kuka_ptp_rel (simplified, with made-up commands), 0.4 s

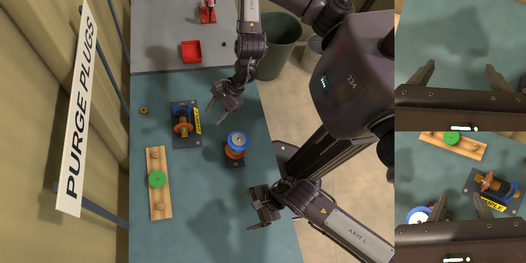R joints 98 46 -99 127 -64 -25 -39, 469 -75 1016, 49 24 -84, 43 -90 0, 48. L joints 87 75 -112 133 -53 -43 -38, 414 260 914, 50 5 -87, 10 -100 0, 95. Torso joints 766. Base. Camera 615 379 1819, -9 -44 -89, -99 16 1

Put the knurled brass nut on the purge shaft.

R: PTP_REL {A1 -2.81, A2 2.83, A3 -3.19, A4 -12.74, A5 7.51, A6 0.55, A7 -9.63}
L: PTP_REL {A1 -0.07, A2 -0.02, A3 -0.06, A4 -0.02, A5 0.14, A6 -0.08, A7 -0.08}
